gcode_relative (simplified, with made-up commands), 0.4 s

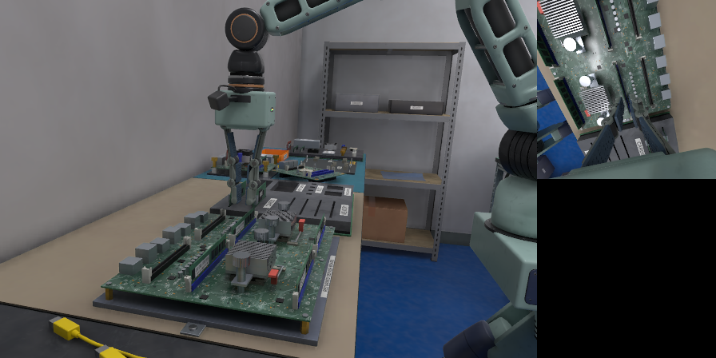R 551 108 74, 0 -1 -100, 100 -2 0, 14. Base. Camera 354 792 252, 21 -96 -21, -97 -22 3

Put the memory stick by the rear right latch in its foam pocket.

G91 G1 X-4.6 Y9.1 Z-36.4
